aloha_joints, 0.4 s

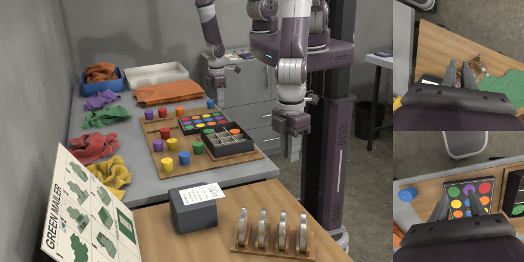R joints -16 40 32 119 -3 -11 20, 299 -115 92, 0 1 -100, 0 100 1, 46. L joints 54 53 2 97 -1 27 -42, 314 543 158, 0 1 -100, -20 98 1, 16. Torso joints 827. Base. Camera 746 1337 634, -21 -89 -40, -96 26 -8
[0.945, 0.927, 0.035, 1.699, -0.015, 0.475, -0.733, 0.17, -0.286, 0.702, 0.551, 2.076, -0.053, -0.189, 0.343, 0.49, 0.827, 0.000, 0.000, 0.000]

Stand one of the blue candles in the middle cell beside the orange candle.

[0.945, 0.928, 0.035, 1.699, -0.015, 0.475, -0.733, 0.17, 0.116, 0.691, 0.590, 2.098, 0.003, -0.238, -0.113, 0.49, 0.827, 0.000, 0.000, 0.000]
